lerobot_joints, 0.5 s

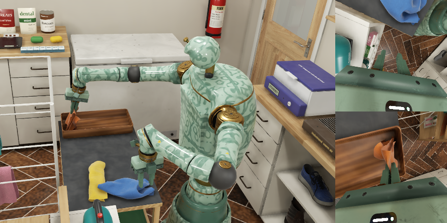R joints 73 44 -54 70 96 -106 -39, 622 -376 106, 23 0 -97, 97 2 23, 3. L joints 98 67 -86 123 130 -114 14, 402 296 169, 0 0 -100, -98 -17 0, 31. Torso joints 319. Base. Camera 712 1371 1132, -28 -82 -50, -96 28 8
{"right_j1.pos": 72.5, "right_j2.pos": 44.0, "right_j3.pos": -54.0, "right_j4.pos": 70.5, "right_j5.pos": 95.7, "right_j6.pos": -105.7, "right_j7.pos": -39.1, "right_grip.pos": 3, "left_j1.pos": 97.5, "left_j2.pos": 67.1, "left_j3.pos": -85.8, "left_j4.pos": 122.9, "left_j5.pos": 130.1, "left_j6.pos": -114.3, "left_j7.pos": 13.6, "left_grip.pos": 28, "t1.pos": 318.5, "forward.pos": 0.0, "left.pos": 0.0, "turn_left.pos": 0.0}

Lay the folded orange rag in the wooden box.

{"right_j1.pos": 65.1, "right_j2.pos": 50.2, "right_j3.pos": -52.7, "right_j4.pos": 81.9, "right_j5.pos": 90.8, "right_j6.pos": -97.4, "right_j7.pos": -37.5, "right_grip.pos": 1, "left_j1.pos": 97.6, "left_j2.pos": 67.1, "left_j3.pos": -85.8, "left_j4.pos": 123.0, "left_j5.pos": 130.1, "left_j6.pos": -114.4, "left_j7.pos": 13.7, "left_grip.pos": 28, "t1.pos": 318.5, "forward.pos": -0.1, "left.pos": 0.0, "turn_left.pos": 0.0}
